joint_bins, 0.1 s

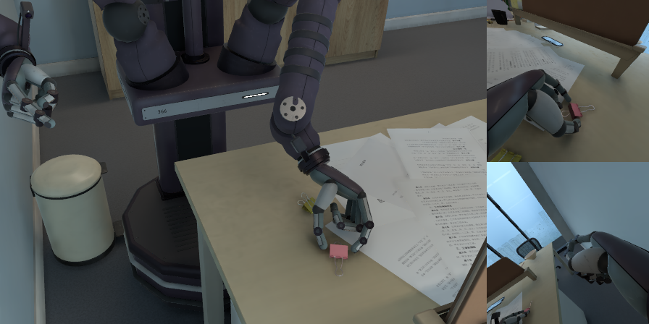R joints 37 1 -3 118 94 45 -60, 544 -353 264, 59 73 -35, 79 -60 7, 0, tips 34 89 105, 29 118 140, 6 32 67, -9 29 61, -21 30 56. L joints -13 56 4 86 69 -45 -4, 754 50 15, 61 -33 -72, -47 -88 0, 24, tips 15 -14 140, 15 -70 140, 7 -35 79, -9 -32 70, -22 -32 62. Torso joints 425. Camera 1271 -333 633, -77 29 -57, 35 94 0

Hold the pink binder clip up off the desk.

128 128 128 128 128 128 128 0 128 128 128 128 128 128 128 128 128 128 128 128 128 128 128 128 128 128 128 128 128 128 66 128 128 128 128 129 128 128 128 128 128 128 128 128 128 128 128
